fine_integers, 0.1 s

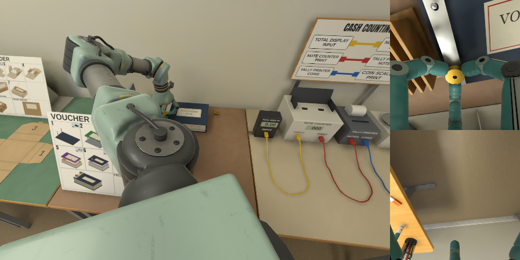R 245 -707 199, 0 0 -100, 90 44 0, 142, tips 0 -101 134, 88 51 134, -88 50 134. L 113 721 65, 0 0 -100, 99 -16 0, 21, tips 0 18 132, 16 -9 132, -16 -9 132. Base. Head 72 47. Camera 47 75 643, 21 64 -74, 95 -32 0
24486,-70735,19913,-16582,-26670,51,14210,0,-10079,13353,8778,5061,13417,-8756,5012,13428,11266,72058,6549,-23911,-20326,-27,2058,0,1830,13204,1594,-904,13209,-1589,-899,13229,0,0,0,12480,8255

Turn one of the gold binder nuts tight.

24492,-70724,19914,-16581,-26670,34,14210,0,-10079,13349,8706,4976,13400,-8757,5023,13419,11269,72108,6551,-29125,-11698,-27,558,0,1666,13120,1350,-656,13035,-1269,-795,13048,4,-2,-3,12453,8255
